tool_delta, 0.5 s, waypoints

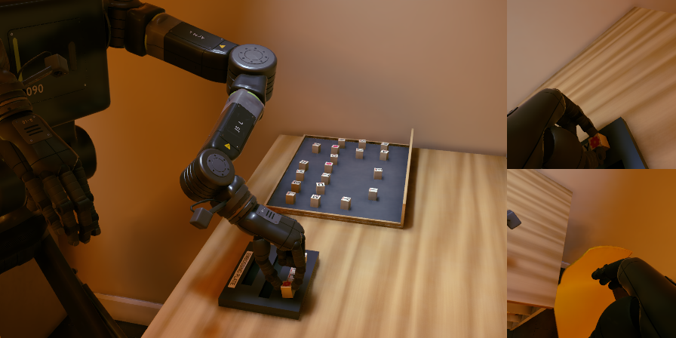R -252 375 695, 0 100 0, 81 0 -59, 96, tips 15 -12 123, 21 106 124, 4 106 125, -13 107 122, -28 104 102. L 56 578 837, 18 98 -5, -95 19 25, 5, tips 15 -32 124, 16 -60 125, 7 -45 64, -10 -42 56, -22 -42 51. Base. Camera 619, 0 41 91, 100 0 0

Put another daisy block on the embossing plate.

R500500500500500500500 L500498507482500501495t501487496i502513495m500500500r500500500l500500500 B500501500
